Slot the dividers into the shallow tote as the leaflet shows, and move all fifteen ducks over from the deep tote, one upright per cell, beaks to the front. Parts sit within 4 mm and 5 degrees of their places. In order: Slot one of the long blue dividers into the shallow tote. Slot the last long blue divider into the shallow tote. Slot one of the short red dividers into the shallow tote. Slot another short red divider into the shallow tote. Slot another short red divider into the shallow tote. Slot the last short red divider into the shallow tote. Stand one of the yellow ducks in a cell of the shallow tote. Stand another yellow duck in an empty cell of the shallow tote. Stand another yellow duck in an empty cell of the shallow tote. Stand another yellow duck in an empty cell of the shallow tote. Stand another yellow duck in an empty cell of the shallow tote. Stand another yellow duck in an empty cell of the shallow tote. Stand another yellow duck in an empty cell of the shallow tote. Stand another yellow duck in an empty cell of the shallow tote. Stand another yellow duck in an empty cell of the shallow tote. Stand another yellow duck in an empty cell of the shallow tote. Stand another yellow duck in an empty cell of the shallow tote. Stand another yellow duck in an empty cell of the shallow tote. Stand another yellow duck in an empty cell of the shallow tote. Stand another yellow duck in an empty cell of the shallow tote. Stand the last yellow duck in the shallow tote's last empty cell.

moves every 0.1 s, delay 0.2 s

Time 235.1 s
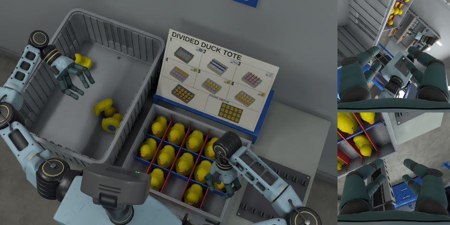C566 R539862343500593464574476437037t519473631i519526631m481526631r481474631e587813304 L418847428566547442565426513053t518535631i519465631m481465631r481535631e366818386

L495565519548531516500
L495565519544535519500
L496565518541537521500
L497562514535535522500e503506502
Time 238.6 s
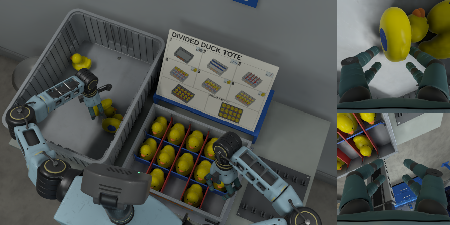C566 R539862343500593464574476437037t519473631i519526631m481526631r481474631e587813304 L415914441497600492545495411053t518535631i519465631m481465631r481535631e374830388

R488495519498520503500 Lt500488500i500512500m500512500r500488500
R483493528496528505500 L500501499t500488500i500512500m500512500r500488500
R478491536494536506500 Lt500498499i500505499m500503499r500497499
R474489541492541507500 L500499499t500494497i500514496m500508497r500492497
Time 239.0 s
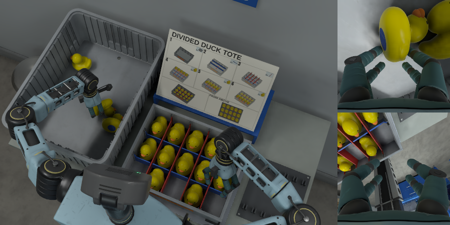C566 R535861349490592463560476424053t519466631i519534631m481534631r481466631e586814308 L415914441497600492545495411038t518526632i519471632m481476631r481523631e374830388

R472489543488543507500 L500491500t500489495i500522492m500513494r500487494
R472489544486543507500 L500481500500499500500t500487496m500514495r500486495
R472489544483542507500 L500463500499496497500t500485497i500523493m500512496r500488496
R472489544481541507500 L502449499496490494500t500485497m500506498r500494498
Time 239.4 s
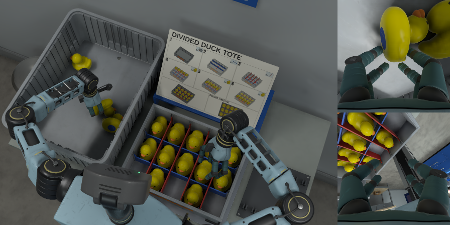C566 R526857364463585463520468407054t519465631i519535631m481535631r481465631e583815317 L415912441497600493545495411036t518525630i519473631m481488627r481512627e373829388

R471490543478540508500 L510439494492481488500
R471490544476538508500 L520435486488473483500t500486496m500501500e486480494
R472490544474537509500e479506527 L530438477484468480500
R472490544472535509500e477505527 L539442470481467479500
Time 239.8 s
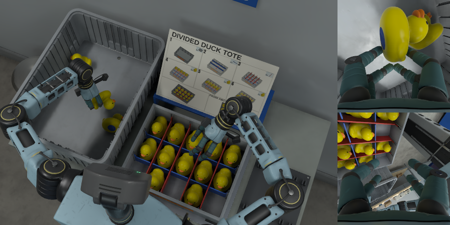C566 R516853380439571466481445419054t519465631i519535631m481535631r481465631e577817327 L418893439510598486560483422036t518524631i519472632m481493626r481507626e368823386

R472490543469533509500 L544446466478467480500
R471490543467531510500 L546448464475468481500
R471490543466529511500 L546449464473470482500
R470491542465527512500 L546449463471472482500
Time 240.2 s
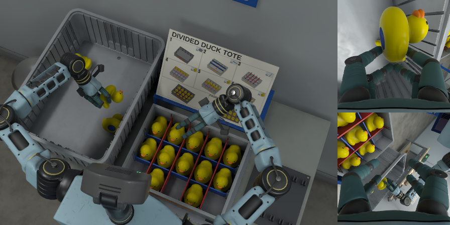C566 R505849399417549473463415461054t519465631i519535631m481535631r481465631e568819337 L435872426543586472578449463036t518524631i519472632m481493626r481507626e363819383

R470491539463524512500 L547449463469474483500
R469492535462522513500 L546449464467475483500
R467494529464518512500 L544452466467478485500
R467496523469514511500 L539457469469482486500
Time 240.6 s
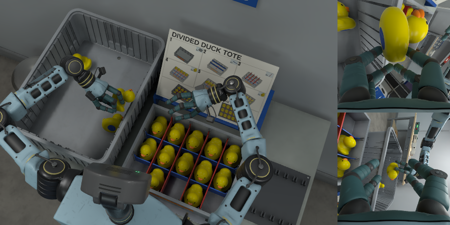C566 R496845412406527480471404505054t519465631i519535631m481535631r481465631e556823346 L449856415565567463573431503036t518524631i519472632m481493626r481507626e360817380

R471498515478510509500 L531467475475487489500
R478499508487506506500 L522476482482491492500i500524492r500499500
R487500503 L513486489
L506493494495498498500
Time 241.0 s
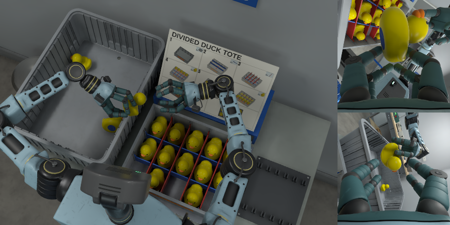C566 R486844419401511487485408536054t519465631i519535631m481535631r481465631e547827350 L460843406579546459561430537036t518524631i519472632m481493626r481507626e359816378

hold
L501499499499500499500
L501500499
hold
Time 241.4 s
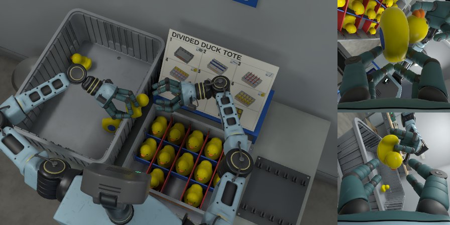C566 R484844420401509488487408538054t519465631i519535631m481535631r481465631e546827350 L462842405580543458559431542036t518524631i519472632m481493626r481507626e359816378

hold
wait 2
R500499497 L501499498
hold
hold
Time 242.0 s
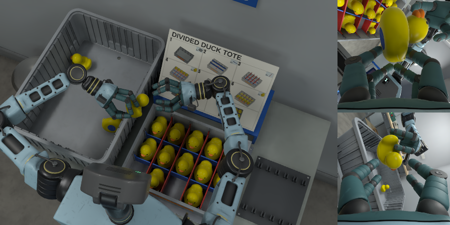C566 R484844419401510488487408538054t519465631i519535631m481535631r481465631e546827350 L462842405580542458559431542036t518524631i519472632m481493626r481507626e359817378

hold
R489499496499499496500t500505500i500495500m500495500r500505500
R479499494498498492500
R474500493498498493500t500505500m500495500
R477501494t500505500i500495500m500495500r500505500
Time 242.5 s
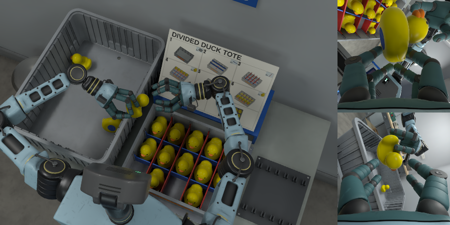C566 R482844419401512487484409538050t519467631i519534631m481534631r481467631e546826351 L462842405580542458559431542036t518524631i519472632m481493626r481507626e359817378

R484501495t500505500i500495500m500495500r500504500
R490501496t500505500i500495500m500495500r500504500
R495500497t500505500i500495500m500495500r500504500
Rt500505500i500495500m500495500r500504500
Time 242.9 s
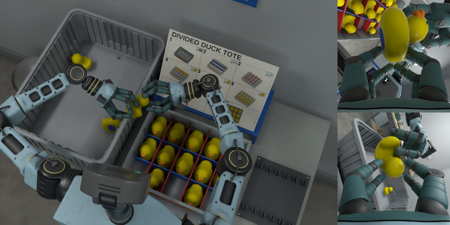C566 R474845418402516486479411540037t519474631i519527631m481527631r481472631e545826351 L462842405580542458559431542036t518524631i519472632m481493626r481507626e359817378

Rt500505500i500495500m500495500r500504500
Rt500505500i500495500m500495500r500504500
Rt500499500i500500501m500499500r500504500
Rt500499500i500501500r500504500
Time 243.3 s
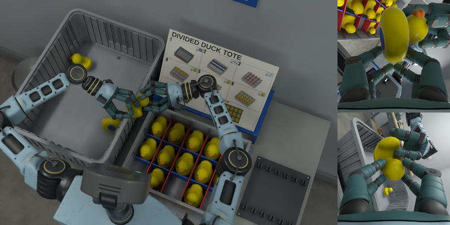C566 R474845418402516486479411540029t519478631i519523631m481523631r481476631e545826351 L462842405580542458559431542036t518524631i519472632m481493626r481507626e359817378

Rm500501500r500504501
Rt500506499i500492498m500492498r500506499
Rt500510497i500486496m500486496r500511496
Rt500511497i500484495m500484495r500513495
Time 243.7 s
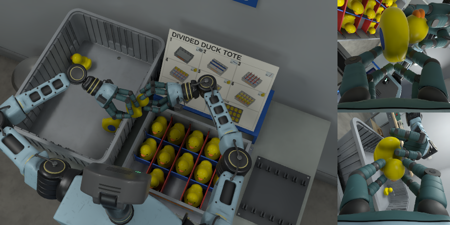C566 R474845418402516486479411540030t519478631i519524631m481524631r481479632e545826351 L462842405580542458559431542036t518524631i519472632m481493626r481507626e359817378

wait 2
Lt500494499i500513497
Lt500499500i500500501m500501500r500501500
Lt500502500i500498500m500498500r500502500
Ri500485495m500485495r500513495 Lt500504500i500496500m500495501r500504501
Rt499509497r500514495 Lt500511500i500491499m500482503r500518503
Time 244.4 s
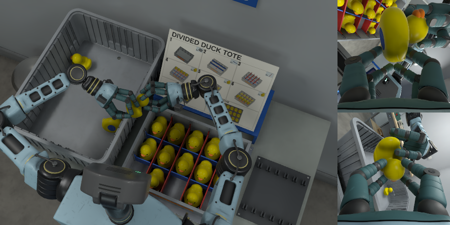C566 R474845418402516486479411540025t519480631i519522631m481521631r481480631e545826351 L462842405580542458559431542040t518526631i519470632m481492626r481508626e359817378

Rt499510497i500484495 Lt500512500i500490499m500478504r500521504
Rm500484495 Lt500506500i500496499m500480504r500520504
Li500501499m500487502r500513502
Li500503500m500492501r500508501
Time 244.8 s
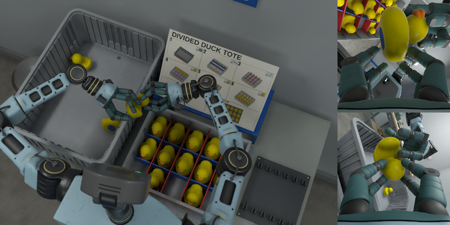C566 R474845418402516486479411540025t519480631i519521631m481521631r481480631e545826351 L462842405580542458559431542058t518536631i519462631m481472630r481528630e359817378

Lt500499500
Ri500483494m500483494r500515494
Rt500511496 Li500501500r500502500
R504500496501500499500 L498498499
R510502492504499498500 L494496501
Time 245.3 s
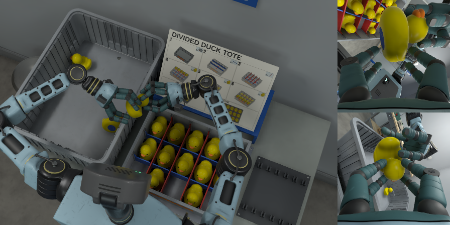C566 R474845418402516486479411540025t519480631i519521631m481521631r481480630e545826351 L462842405580542458559431542054t518535631i519465631m481466631r481534631e359817378

R519505484512496495500 L486492506503501501500
R529508475524492491500i500482493m500482493r500516494 L477488510508503501500
R536511466536486487500t499512496i500480493m500481493r500517494 L471490513516507502500
R539514457544479484500 L469498514526513504500
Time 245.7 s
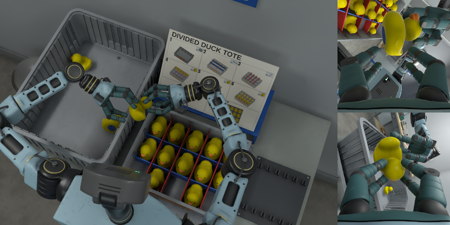C566 R480848412405527485470407522025t519481630i519521631m481521631r481480630e552825348 L456839408579545459560429537054t518535631i519465631m481466631r481534631e358815377

R538516452548472482500 L471511513533518506500
R538518450548467481500 L474524512536522507500
R538518449546462481500 L477535510536524508500
R538519449543459482500 L478541509535526508500
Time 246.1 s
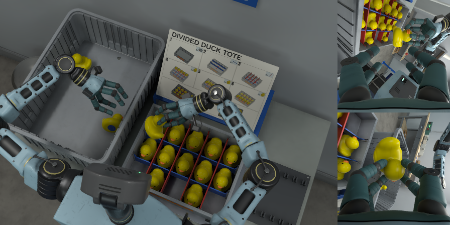C566 R493854396421558480453421460024t519481630i519521631m481521631r481480630e567820338 L446844413569563464566425495053t518535631i519465631m481466631r481535631e357813376

R537519449539455482500 L479543509534528509500
R537519449536452482500 L480544509532530510500
R537519449531449481500e518486477 L480544509530531512500
R537520449527446481500e515486479 L480544509528532512500
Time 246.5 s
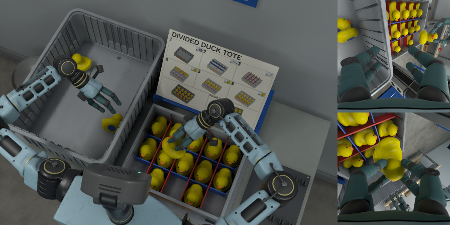C566 R506862378448583479475462411024t519481630i519521631m481521631r481480630e577816328 L438860417552581473562443446053t518535631i519465631m481466631r481535631e357815376

R537520448521444480500 L480544509526534513500
R536520449517443480500 L480545508524535514500e505506506
R536520451512442480500 L480545508522536515500
R536521454507441479500 L481545508521536516500
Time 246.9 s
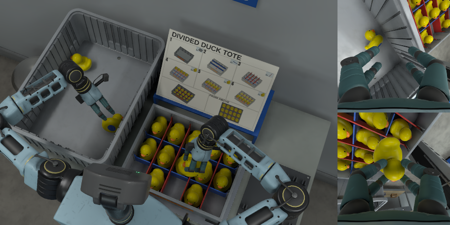C566 R517868362480596480524485404024t519481630i519521631m481521631r481480630e582812319 L432874421533593482542468415053t518535631i519465631m481466631r481535631e358817378

R534521457502443479500 L485544507517535516500
R530522459498448480500 L490543504514531515500
R524520464495457483500 L494538502510523512500
R517517471495469487500 L498529500506514507500
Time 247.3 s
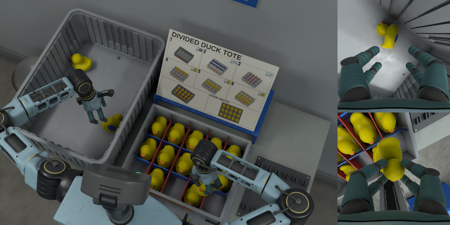C566 R529876347516597484575477438024t519481630i519521631m481521631r481480630e584812315 L426889424511599493507493401053t518535631i519465631m481466631r481535631e361820380

R510512480496481491500e499501504 L500518499
L500509498
hold
R500500498500499500500
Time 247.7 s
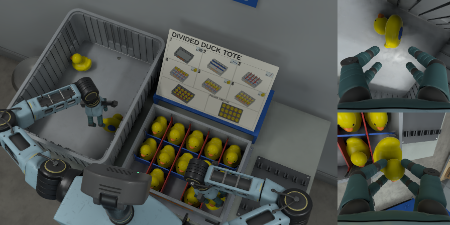C566 R533881339533593486586464463024t519481630i519521631m481521631r481480630e584813316 L425897424505600498495498400053t518535631i519465631m481466631r481535631e363823381

hold
hold
hold
hold
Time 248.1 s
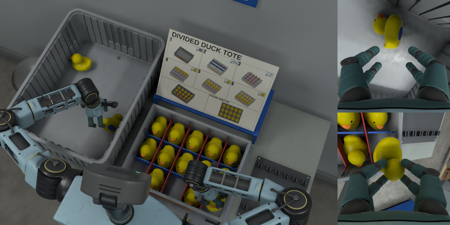C566 R533881339533594486586465464024t519481630i519521631m481521631r481480630e584813316 L425898424505600498495498400053t518535631i519465631m481466631r481535631e363823381

R500500500 L500499500
hold
L500499500
hold
R500500499
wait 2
R500508499500500499500 L500500499
R499517499
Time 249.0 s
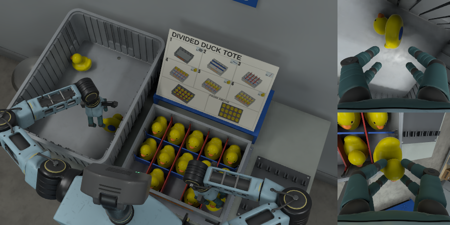C566 R533881339533594486586465464024t519481630i519521631m481521631r481480630e583813316 L425898424505600498495498400053t518535631i519465631m481466631r481535631e363823381

R499528500 L500501499
R499536500500501499500 L500502499
R500539499 L500508499
R499539498 L500516499500500499500
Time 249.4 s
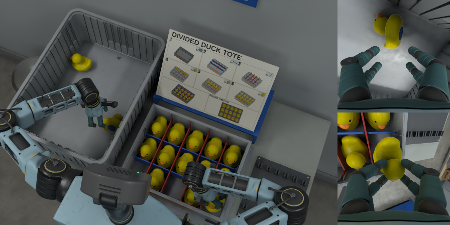C566 R533891339534593485585463463024t519481630i519521631m481521631r481480630e582817318 L425898424505600498495498400053t518535631i519465631m481466631r481535631e363823381

R500534498 L500526499499500498500
R500529499 L500532498499500497500
R500523499 L501531498
R500517499 L501525498
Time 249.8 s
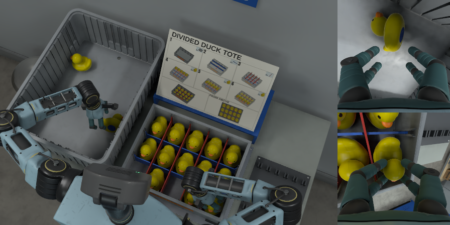C566 R533903339534593485585463463024t519481630i519521631m481521631r481480630e580823320 L425907424507600496495497400053t518535631i519465631m481466631r481535631e364826382

R500512499 L501517498
R500508499 L501511499
Ri500480492m500480493r500516495
hold
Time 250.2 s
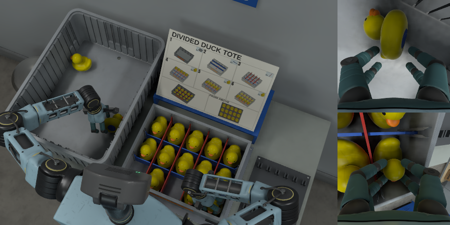C566 R533907339534593485585463463024t519481630i519521631m481521631r481480630e579825321 L425914424508600496495497400053t518535631i519465631m481466631r481535631e366829382

hold
hold
R500503499t500508498i500484495m500485495r500512497 L500500499t500494500i500506500m500506500r500494500
Rt500503499i500495499m500495499r500504499 Lt500488500i500512500m500512500r500488500
Rt500499500i500501500m500501500r500499500 L500501499t500488500i500512500
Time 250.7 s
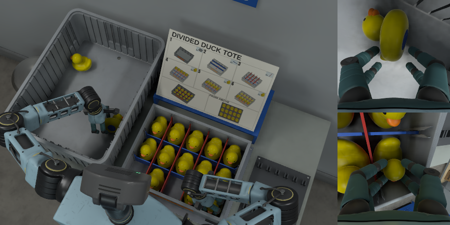C566 R533907339534593486585463463024t519481630i519522631m481521631r481480631e579826321 L425914424508600497495497400052t518534631i519466631m481467631r481534631e366829382

R500501500500500501500t500497500i500503500m500503500r500497500 Lt500488500i500512500m500512500r500488500
R498494501t500495500i500503500m500503500r500495500 Lt500498500i500504499m500502500r500498500
R495484503501501502500 L501498499t500494498i500512497m500507498r500493498
R487468507503502505500i500502500m500502500 L500491500t500489496i500520493m500512495r500488495
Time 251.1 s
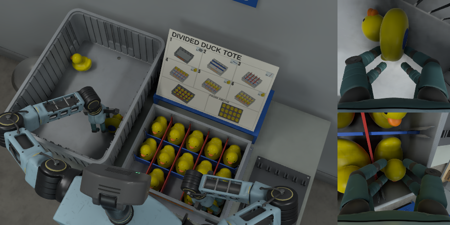C566 R533907339534593486585463463031t519478630i519525631m481525631r481478631e579826321 L425914424508600497495497400037t518525632i519472632m481479631r481522631e366829382

R479455513505505510500t500498501i500501500m500501500r500497500 L499481500t500487495i500521493m500515494r500485494
R469447521508508516500t500498501e507478497 L498465500t500484495i500523492m500514495r500486495
R462444528510510522500e505478497 L499452499500501499500m500508497r500492498
R456444531510512525500t499499500e503482499 L500441498497508496500r500497499
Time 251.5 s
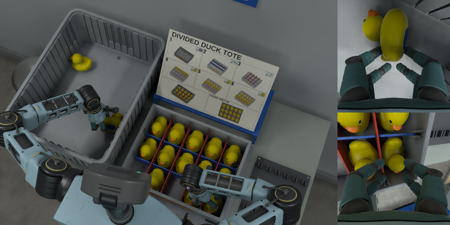C566 R526894344523597490586474457036t519475631i519527631m481526631r481474631e581820320 L425909424508600497495497400035t518525631i519474631m481491626r481509626e364827381

R452445532510513527500e501485501 L502435497494517491500m500501500r500499500
R450445531509514528500t500499500 L505434495491529484500
R450445529509514529500t500499500 L508436494490539477500
R450444529508513530500 L510437493491545470500
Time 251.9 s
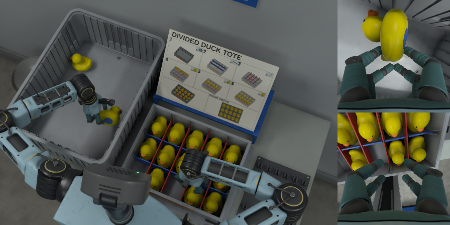C566 R510875356494600501582506443037t518474631i519527631m481526631r481474631e581814321 L425888423515598489478493403035t518525631i519474631m481493626r481507626e360820379

R450445529507513531500 L512437492493547465500
R449445530506512531500 L515442488496547461500
R450446531505512531500 L521451484499545458500
R450447533504511532500 L531466476502542455500e507506507
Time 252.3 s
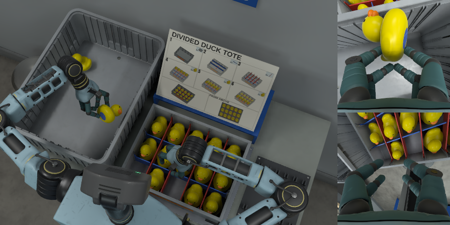C566 R490854369458589516562541433037t519473631i519527631m481526631r481474631e580813323 L430864419541583462425507434034t518525631i519474631m481493626r481507626e360818380

R450449533503511532500 L539480470504538453500e508510507
R450457531502510531500 L542486467505532454500
R452468528501509528500e482511520 L539486469506526457500
R460482522501506522500 L531486475505519465500
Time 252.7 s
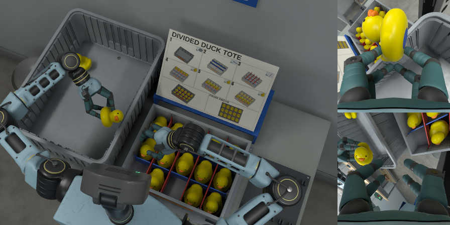C566 R472837381432569526535560428037t519473631i519527631m481526631r481474631e575815330 L443856409558558442419552471034t518525631i519474631m481493626r481507626e362820382

R470494514501504514500 L522488482504512474500
R482500507 L512492490502506485500
L506496495501503493500
hold
